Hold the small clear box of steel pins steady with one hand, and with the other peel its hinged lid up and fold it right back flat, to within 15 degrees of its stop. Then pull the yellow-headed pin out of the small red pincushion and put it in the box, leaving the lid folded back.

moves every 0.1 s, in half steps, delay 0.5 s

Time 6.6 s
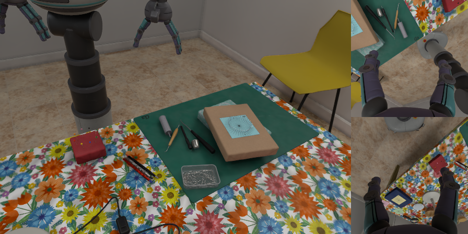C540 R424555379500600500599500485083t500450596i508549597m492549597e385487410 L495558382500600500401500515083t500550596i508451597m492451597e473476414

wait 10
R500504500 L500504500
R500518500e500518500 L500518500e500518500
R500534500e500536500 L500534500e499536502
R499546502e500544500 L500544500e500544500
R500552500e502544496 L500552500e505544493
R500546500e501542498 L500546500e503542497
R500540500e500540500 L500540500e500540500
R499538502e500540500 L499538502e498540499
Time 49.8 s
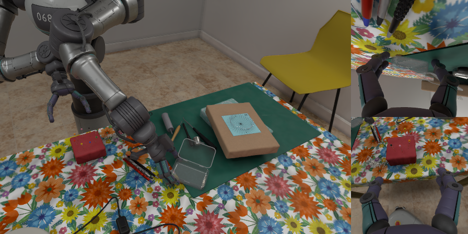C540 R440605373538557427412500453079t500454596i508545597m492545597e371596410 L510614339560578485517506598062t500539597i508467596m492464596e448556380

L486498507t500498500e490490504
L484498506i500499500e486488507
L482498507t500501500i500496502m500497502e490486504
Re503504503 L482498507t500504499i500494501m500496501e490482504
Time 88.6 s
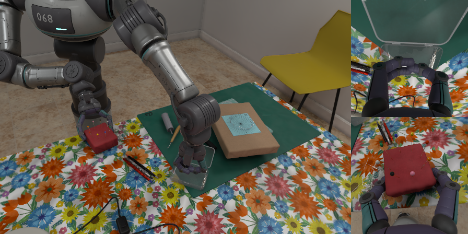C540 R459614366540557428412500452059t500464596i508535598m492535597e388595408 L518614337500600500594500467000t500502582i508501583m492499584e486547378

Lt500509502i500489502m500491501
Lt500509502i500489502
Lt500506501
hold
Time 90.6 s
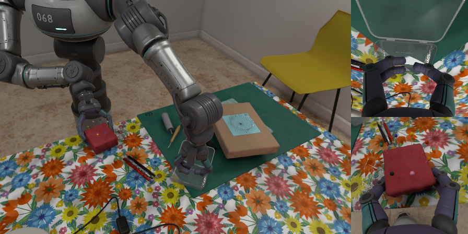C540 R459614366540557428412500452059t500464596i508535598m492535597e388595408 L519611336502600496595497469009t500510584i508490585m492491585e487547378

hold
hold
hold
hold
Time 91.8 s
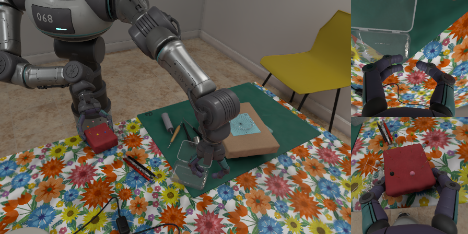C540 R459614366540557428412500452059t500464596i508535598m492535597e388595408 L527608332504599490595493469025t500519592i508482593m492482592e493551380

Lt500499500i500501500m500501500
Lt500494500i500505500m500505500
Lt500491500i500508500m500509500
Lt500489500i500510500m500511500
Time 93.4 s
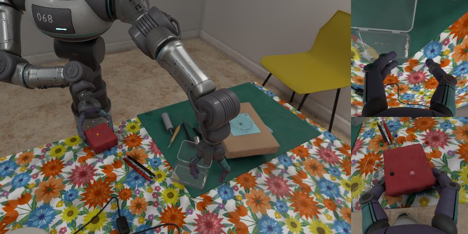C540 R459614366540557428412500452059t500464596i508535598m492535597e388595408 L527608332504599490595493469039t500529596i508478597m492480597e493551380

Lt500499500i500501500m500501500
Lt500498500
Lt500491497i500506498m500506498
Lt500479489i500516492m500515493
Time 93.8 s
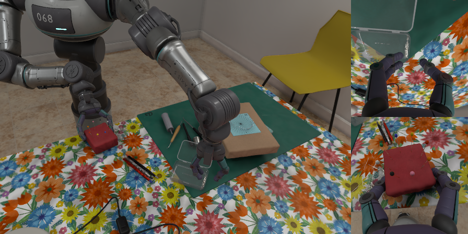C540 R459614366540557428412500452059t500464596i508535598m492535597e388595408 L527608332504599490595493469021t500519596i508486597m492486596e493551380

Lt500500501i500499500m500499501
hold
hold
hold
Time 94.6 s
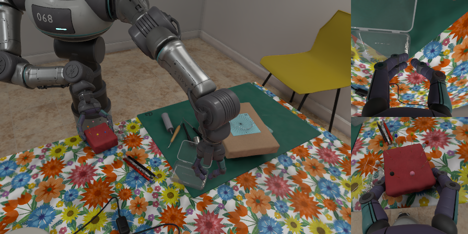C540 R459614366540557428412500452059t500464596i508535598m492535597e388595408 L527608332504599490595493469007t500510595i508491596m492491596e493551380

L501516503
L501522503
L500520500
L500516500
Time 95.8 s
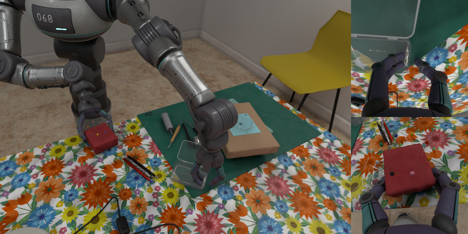C540 R459614366540557428412500452059t500464596i508535598m492535597e388595408 L527614332504599490595493469013t500513596i508488596m492488597e495556381

Lt500495500m500505500
Lt500495500i500504500m500505500
Lt500495500i500505500m500505500
Lt500495500m500505500
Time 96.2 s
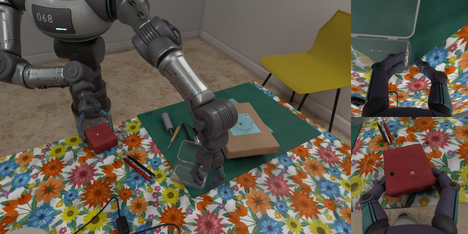C540 R459614366540557428412500452059t500464596i508535598m492535597e388595408 L527614332504599490595493469013t500513596i508488596m492488597e495556381

Lt500495500i500505500m500505500
Lt500498499i500502500m500502499
Lt500494497i500503498m500505497
Lt500491495i500506497m500508496
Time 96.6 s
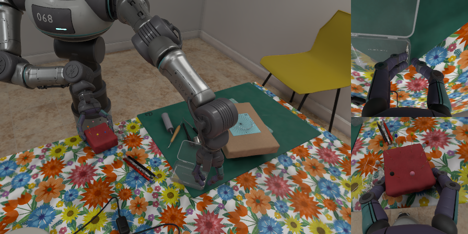C540 R459614366540557428412500452059t500464596i508535598m492535597e388595408 L527613332504599490595493469002t500507596i508493597m492494597e495556380

Lt500491495
Lt500491495i500506497
hold
L499494502
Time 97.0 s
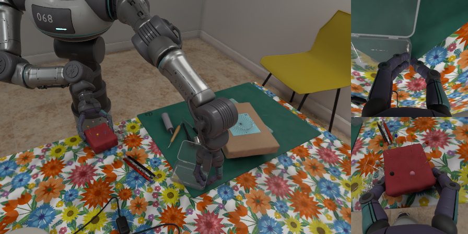C540 R459614366540557428412500452059t500464596i508535598m492535597e388595408 L527613332504599490595493469000t500506597i508495597m492495598e495555380

L499490502
L497486503
L495482507
L493480510
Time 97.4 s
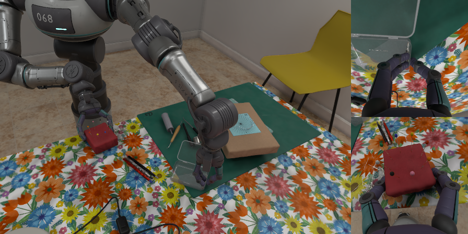C540 R459614366540557428412500452059t500464596i508535598m492535597e388595408 L527613332504599490595493469000t500505596i508495596m492496597e495556380

L492480514
L493486510
hold
hold
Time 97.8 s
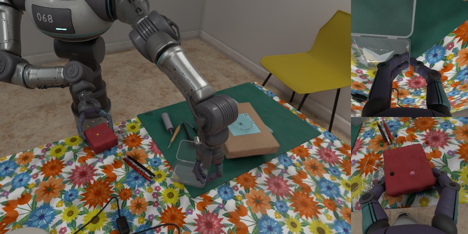C540 R459614366539557428412500452059t500464596i508535598m492535597e388595408 L527611333504599490595493469000t500504596i508495596m492496597e493553380

hold
hold
hold
hold
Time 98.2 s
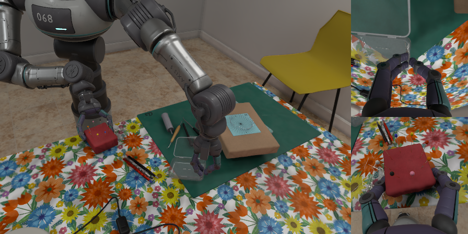C540 R459614366540557428412500452059t500464596i508535598m492535597e388595408 L525608335504599490595493469000t500504596i508495596m492495597e490546379

hold
hold
hold
Lt500491496i500509497m500509496
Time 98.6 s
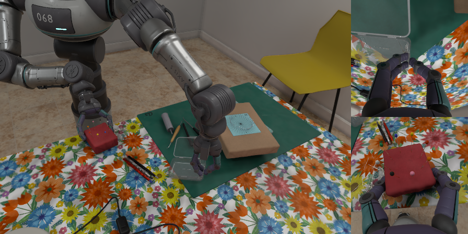C540 R459614366540557428412500452059t500464596i508535598m492535597e388595408 L525608335504599490595493469000t500504596i508495596m492495597e490546379

Lt500486492i500513494m500513493
Lm500514492
Lt500485491i500513493
hold
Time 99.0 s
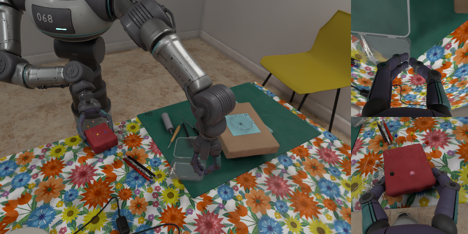C540 R459614366540557428412500452059t500464596i508535598m492535597e388595408 L525608335504599490595493469000t500504596i508495596m492495597e490546379

hold
L499494502
L499488502
L498482504
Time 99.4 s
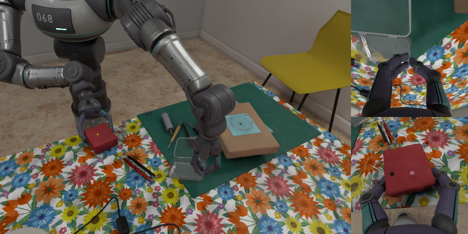C540 R459614366540557428412500452059t500464596i508535598m492535597e388595408 L525608335504599490595493469000t500504596i508495597m492496597e490546379

L498482506
L496488505
L499496502
hold
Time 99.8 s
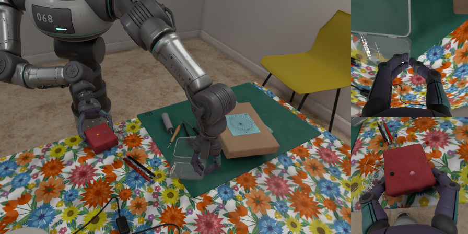C540 R459614366540557428412500452059t500464596i508535598m492535597e388595408 L525607335504599490595493469000t500504596i508495597m492496597e490545379

hold
hold
hold
hold
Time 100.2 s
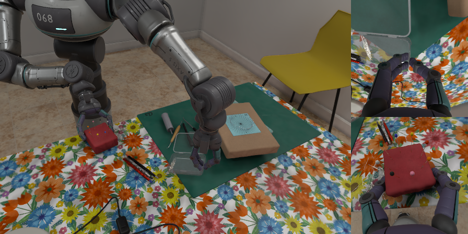C540 R459614366540557428412500452059t500464596i508535598m492535597e388595408 L525604336504599490595493469000t500504596i508495597m492496597e488542379

R496500494500494500500 L492500508501496503500
R495500487500486500500 L486500518501490503500
R495500481500478500500 L478498527503484503500
R499500478500472500500e477484484 L471498538504478506500e479460504
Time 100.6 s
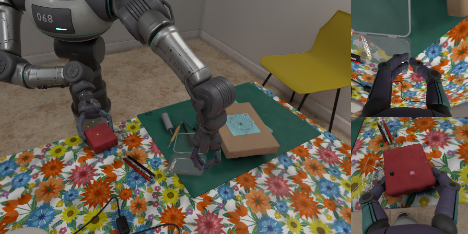C540 R459614366540557428412500452059t500464596i508535598m492535597e388595408 L525604336504599490595493469000t500504596i508495597m492496597e488542379

R502500475500468500500e482480481 L465498546505472509500
R506500474500468500500 L460498553504470510500
R509500478500470500500 L457498556506468511500
R511500483500472500500 L457498556507468509500
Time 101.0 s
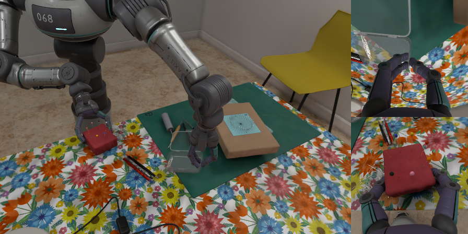C540 R458614364545557431416500446059t500464596i508535598m492534597e386595407 L523604338503600491596494474000t500504596i508495597m492496597e487540379

R512500488500478500500 L457498556507468509500
R509500493500484500500 L456500557506468511500t500486492i500514492m500513493
R507500499 L456502564506470511500
L454504567508474512500
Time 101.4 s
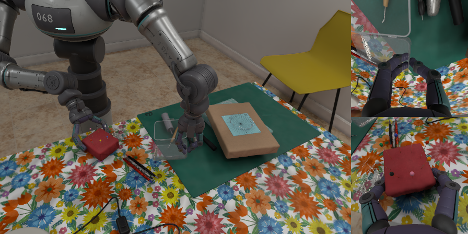C540 R459614359559557443431500428059t500464596i508535598m492534597e382590403 L515604348498600494600502494000t500504596i508495597m492496597e481531380

R500500500 L456504568508478512500
L456504568508480512500
L456504568508478512500e506474518
L455506566508480512500e510478517
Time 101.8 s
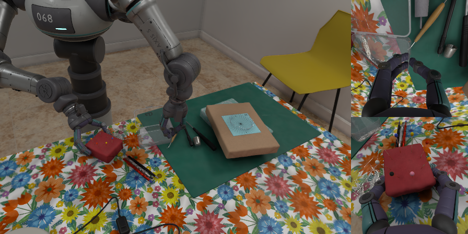C540 R461614357567557453442500418059t500464596i508535598m492534597e382584399 L505604361491600498598509519000t500504596i508495596m492496597e475524383

L449510559511484511500e506486511
L443516554511488509500e498496504
L439520548512492507500e496502498
L442524539508496506500e502508494
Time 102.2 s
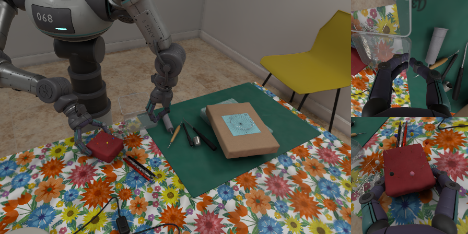C540 R462614357567557453443500418059t500464596i508535598m492534597e382584399 L495605376482598501592516536000t500504596i508495596m492496597e473518387

L454532522496498500500e524514490
L469540506487498495500e530524485
L482534501488498493500e502530479
L490524498490500493500e474526480
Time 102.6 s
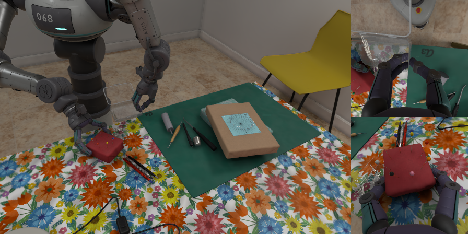C540 R462614357567557453442500418059t500464596i508535598m492534597e382584399 L483608389475597506586519548000t500504596i508495596m492496597e474515389

L497512497493500495500
L501504498
hold
hold
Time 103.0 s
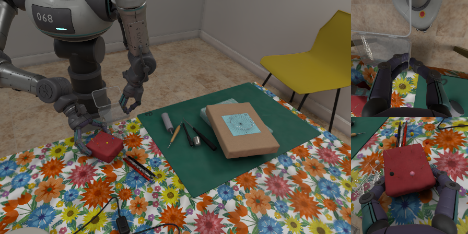C540 R462614357567557453442500418059t500464596i508535598m492534597e382584399 L474615393475597503585520549000t500504596i508496596m492496597e477518387

L502500496
L503500493498498499500
L501500492
L500500496500498500500
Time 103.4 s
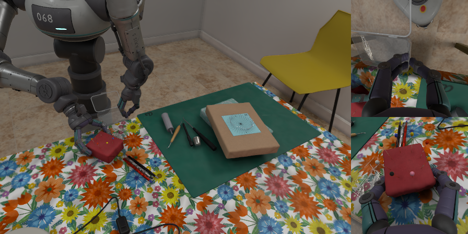C540 R462614357567557453442500418059t500464596i508535598m492534597e382584399 L474618392478598499585519548000t500504596i508496596m492496597e473522384

L501500498
hold
hold
L501500498
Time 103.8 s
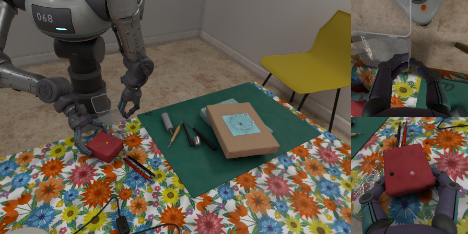C540 R462614357567557453442500418059t500464596i508535598m492534597e382584399 L474618391479598498585520549000t500504596i508496596m492496597e474522384

L502500496
hold
hold
R496500514500512500500 L500498500
